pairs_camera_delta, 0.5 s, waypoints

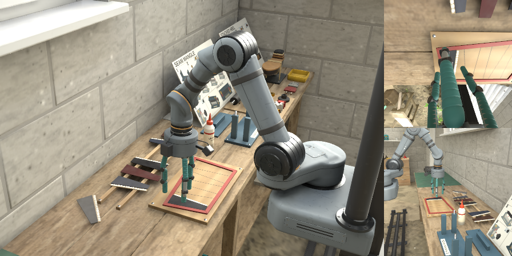R -39 194 1386, -4 92 39, -32 -38 87, 75. Base. Camera 855, 3 -89 -45

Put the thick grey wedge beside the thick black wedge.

position x=-52 y=-16 z=+29 rotation rx=-0.4 ry=+49.8 rz=+21.9 | base forward=+0 left=+0 turn_left=+0.0
